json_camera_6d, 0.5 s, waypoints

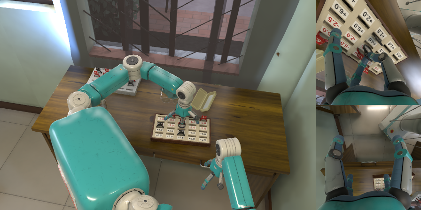R 236 289 1104, 0 67 75, -53 -63 56, 126, tips 0 -73 123, 72 0 123, 0 72 123, -72 0 123. L 123 80 1407, -1 66 75, -12 74 -66, 0, tips 0 6 123, 77 0 121, 0 -7 123, -85 0 118. Base. Camera 1197, 0 -67 -75
{"right": {"position": [0.236, 0.289, 1.104], "rotation": [-0.849, 0.391, -0.355, -0.528, -0.635, 0.564], "gripper": 0.126, "thumb": [0.000, -0.073, 0.123], "index": [0.072, 0.000, 0.123], "middle": [0.000, 0.072, 0.123], "ring": [-0.072, 0.000, 0.123]}, "left": {"position": [0.123, 0.080, 1.407], "rotation": [0.993, 0.097, -0.070, -0.118, 0.741, -0.661], "gripper": 0.000, "thumb": [0.000, 0.006, 0.123], "index": [0.077, 0.000, 0.121], "middle": [0.000, -0.007, 0.123], "ring": [-0.085, 0.000, 0.118]}, "base": [0.000, 0.000, 0.000]}

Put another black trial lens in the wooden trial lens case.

{"right": {"position": [0.236, 0.289, 1.104], "rotation": [-0.849, 0.391, -0.355, -0.528, -0.635, 0.564], "gripper": 0.126, "thumb": [0.000, -0.073, 0.123], "index": [0.072, 0.000, 0.123], "middle": [0.000, 0.072, 0.123], "ring": [-0.072, 0.000, 0.123]}, "left": {"position": [0.122, 0.089, 1.413], "rotation": [0.993, 0.097, -0.069, -0.119, 0.741, -0.661], "gripper": 0.000, "thumb": [0.000, 0.000, 0.119], "index": [0.077, 0.000, 0.121], "middle": [0.000, 0.004, 0.117], "ring": [-0.085, 0.000, 0.118]}, "base": [0.000, 0.000, 0.000]}
